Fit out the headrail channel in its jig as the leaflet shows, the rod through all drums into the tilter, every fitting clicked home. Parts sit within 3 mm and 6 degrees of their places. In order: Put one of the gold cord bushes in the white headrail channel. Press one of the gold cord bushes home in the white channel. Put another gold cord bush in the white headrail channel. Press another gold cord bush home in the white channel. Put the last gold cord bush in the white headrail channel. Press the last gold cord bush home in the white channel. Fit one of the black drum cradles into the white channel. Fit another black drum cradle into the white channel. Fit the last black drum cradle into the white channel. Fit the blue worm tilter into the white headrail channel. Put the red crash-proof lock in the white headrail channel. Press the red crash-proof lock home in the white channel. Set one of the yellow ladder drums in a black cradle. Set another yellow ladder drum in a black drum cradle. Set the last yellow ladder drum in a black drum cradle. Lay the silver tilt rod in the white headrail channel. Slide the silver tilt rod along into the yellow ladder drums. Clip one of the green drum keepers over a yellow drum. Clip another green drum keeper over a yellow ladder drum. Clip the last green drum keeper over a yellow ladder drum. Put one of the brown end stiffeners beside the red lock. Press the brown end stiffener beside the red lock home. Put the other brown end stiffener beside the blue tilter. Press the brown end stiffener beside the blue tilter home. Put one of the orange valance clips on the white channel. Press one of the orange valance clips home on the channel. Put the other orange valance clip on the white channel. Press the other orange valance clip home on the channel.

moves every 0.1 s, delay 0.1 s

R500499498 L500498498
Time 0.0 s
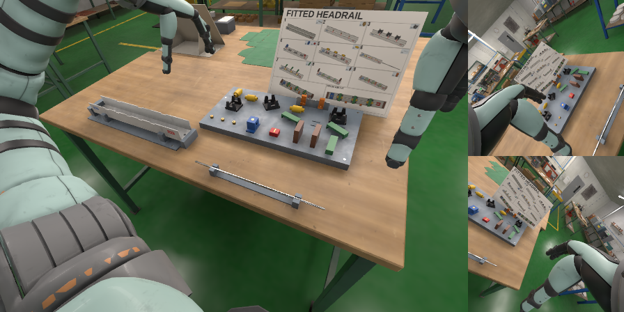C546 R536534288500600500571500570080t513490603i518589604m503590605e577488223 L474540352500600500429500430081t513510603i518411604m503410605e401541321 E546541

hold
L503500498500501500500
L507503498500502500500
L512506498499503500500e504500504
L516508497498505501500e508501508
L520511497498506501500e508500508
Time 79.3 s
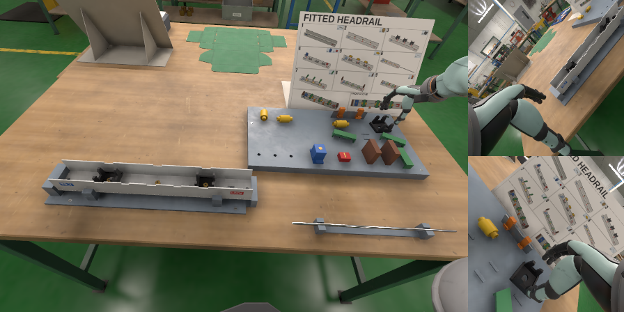C549 R621602382500600500489500599054t513506605i520572606m506573605e617538290 L391583288500600500487500401081t513510603i518411604m503410605e373524195 E482542

R499514500e497506505
R500513499
R500510499
R500508499
R500505498
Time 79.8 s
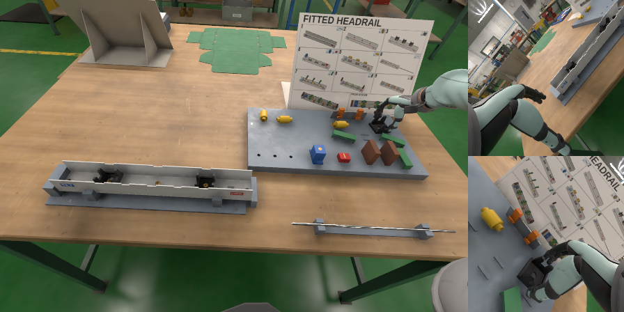C549 R621610383500600500489500599054t513506605i520572606m506573605e616542292 L391583289500600500487500401081t513510603i518411604m503410605e373524195 E482542

R499503498
R499501499
hold
hold
Rt500503500i500498500m500497500
Rt500505500i500496500m500495500
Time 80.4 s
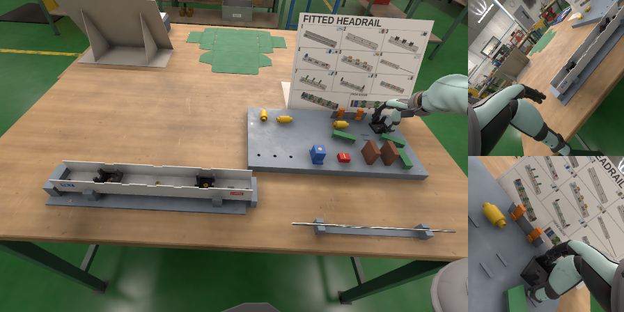C549 R621612383500600500489500599054t513506605i520572606m506573605e616542292 L391583289500600500487500401081t513510603i518411604m503410605e373524195 E482542

Rm500495500
Rt499505500i500496500m500495500
Rt499504500i500495500m500495500
Rt500504500i500495500m500495500
Rt500499500i500495500m500500499
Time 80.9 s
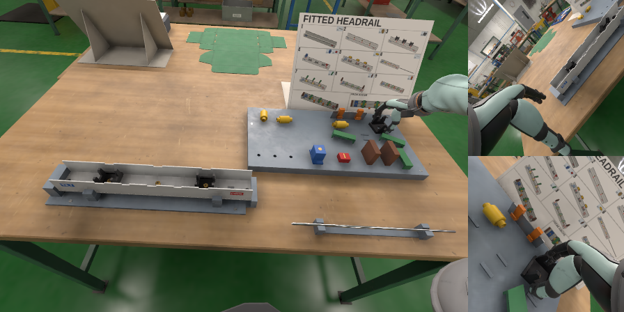C549 R621612383500600500489500599042t513512605i520566606m505566606e616542292 L391583289500600500487500401081t513510603i518411604m503410605e373524195 E482542

Rt500507499i500497499m500497499
Rt501521496i499492498m500491497
Rt503534491i499486497m499485496
Rt504535489i499484497m499483495
R500499499t504535488i498482496m499482494
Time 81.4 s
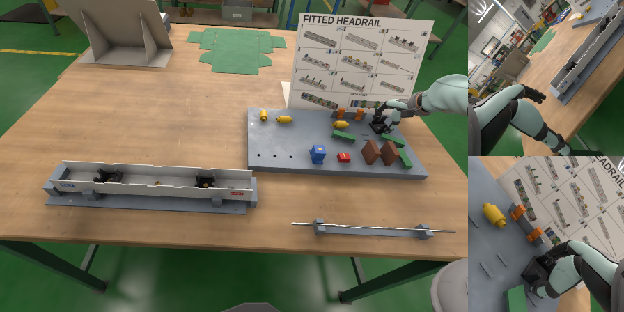C549 R621612383500600500489500599038t513514604i520565605m505565605e616542292 L391583289500600500487500401081t513510603i518411604m503410605e373524195 E482542

Ri498481496m499481494
Rt503534488
hold
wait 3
R499499498
R498499498
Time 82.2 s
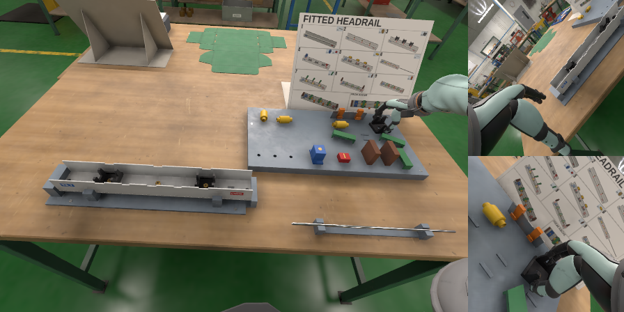C549 R621612383500600500489500599037t513514604i520564605m504564605e616542292 L391583289500600500487500401081t513510603i518411604m503410605e373524195 E482542

hold
hold
hold
R500486499
R498471498
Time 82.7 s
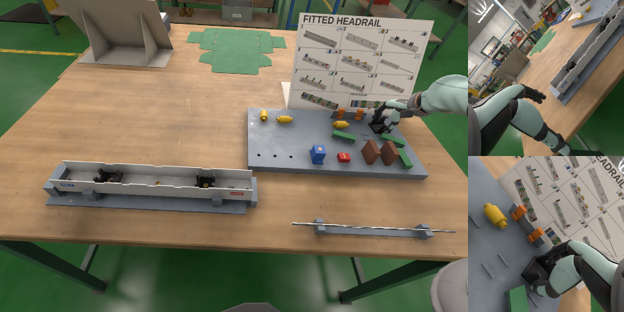C549 R620610383500600500489500599037t513514605i520564605m504564605e616541291 L391583289500600500487500401081t513510603i518411604m503410605e373524195 E482542

R487462494500499500500
R472460488500497500500
R455471483500493500500
R442486479500489501500
R436494477500487501500
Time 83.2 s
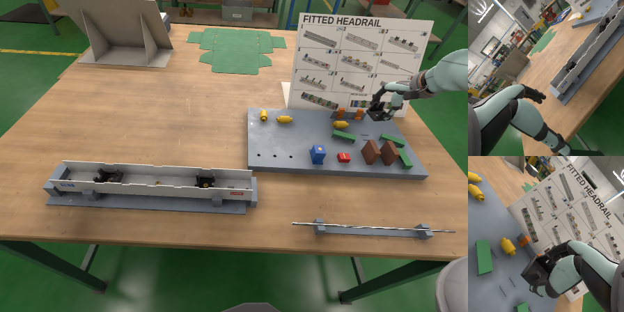C549 R602595376501600500479500598037t513514605i519564605m504564605e619531284 L391583289500600500487500401081t513510603i518411604m503410605e373524195 E482542

R435497476499485501500
R435499476499483501500
R435499476499482501500t502535488m500482494
R435498476500481501500
R434499476500481501500e492504516
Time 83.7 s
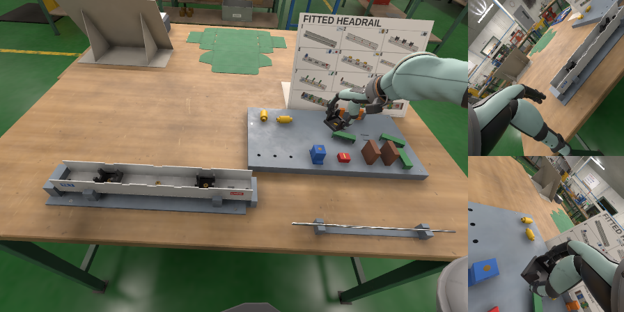C549 R566595363501600501449500586037t512514605i520564605m505564605e618531285 L391583289500600500487500401081t513510603i518411604m503410605e373524195 E482542

R435499476499481501500e488504521
R435498476499480501500e485507525
R435499475500479500500
R436499476500480500500
R436498476499480501500
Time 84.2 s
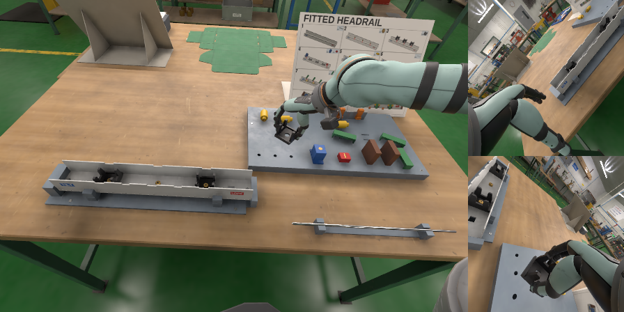C549 R530595350501600500421501561037t512514605i520564605m505564605e610535299 L391583288500600500487500401081t513510603i518411604m503410605e373524195 E482542

R436498476500480501500
R436499476500481501500
R437499476500482501500
R437498476500483501500
R437498476500483501500e447507526
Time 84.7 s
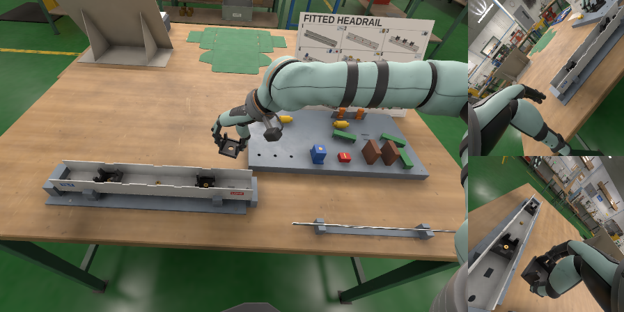C549 R494594337501600500404501530037t512514605i520564605m505564605e588542316 L391583288500600500487500401081t513510603i518411604m503410605e373524195 E482542

R437498476500484501500
R440499477500486501500
R447502480500489501500
R455504483500492501500
R470509488500495501500
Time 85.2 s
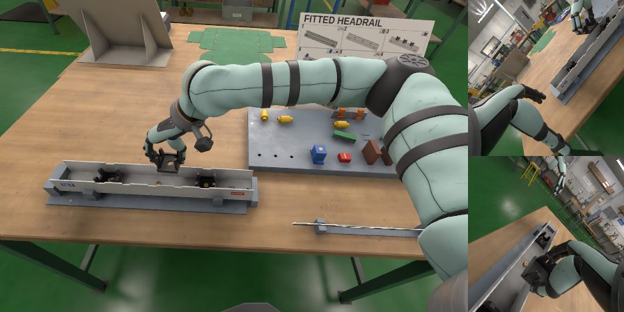C549 R463596326501600499400501505037t512514605i520564605m505564605e559545325 L391583288500600500487500401081t513510603i518411604m503410605e374524195 E482542

R484512493
R494508497
R499502499501500501500
R501499499
hold
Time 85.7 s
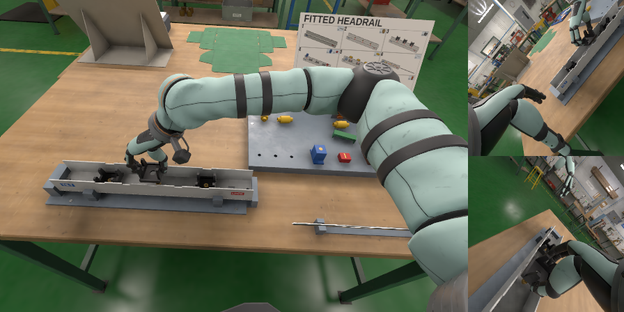C549 R457600324500600500400500503037t512514605i520564605m505564605e554548325 L391583288500600500487500401081t513510603i518411604m503410605e373524195 E482542

hold
hold
R502498500
R503498501
hold
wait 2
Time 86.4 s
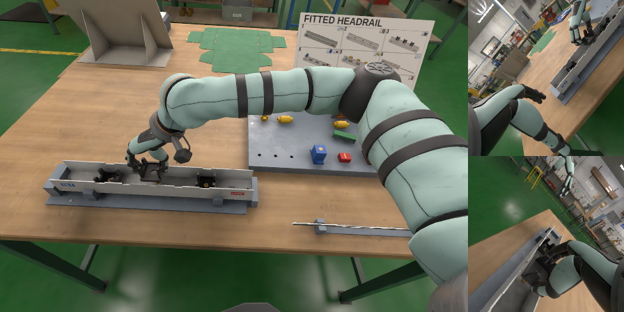C549 R458600324500600500400500503037t512514605i520564605m505564605e554548325 L391583288500600500487500401081t513510603i518411604m503410605e373524195 E482542

R502500498500501500500
R503501498
R502503499
R502505499
R502510499
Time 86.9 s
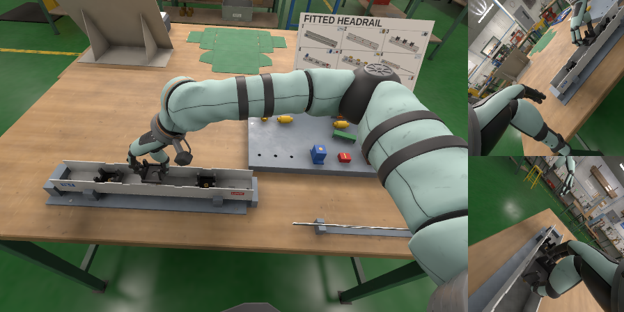C549 R458602324500600500400500504037t512514605i520564605m505564605e555549325 L391583288500600500487500401081t513510603i518411604m503410605e373524195 E482542

R501514499
R501515499
R501514499
R501511499
R502508499
